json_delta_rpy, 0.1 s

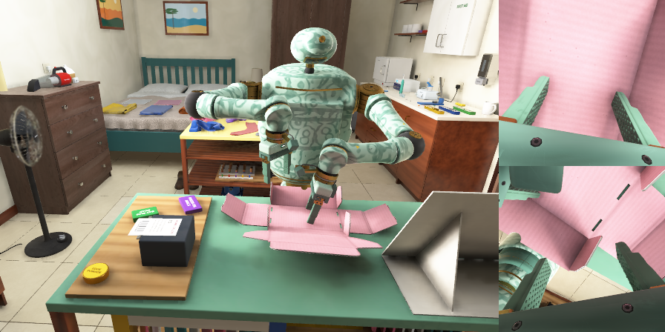R 476 -100 923, -8 5 -100, 74 -67 -9, 79. L 519 11 817, 0 -25 -97, -100 2 0, 76. Base. Camera 1405 -90 1325, -92 -10 -37, -11 99 1

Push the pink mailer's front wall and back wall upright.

{"right": {"position": {"x": -8.0, "y": 4.6, "z": -1.3}, "rotation": {"roll": 0.2, "pitch": -1.3, "yaw": 6.3}, "grip": 0.82}, "left": {"grip": 0.70}}
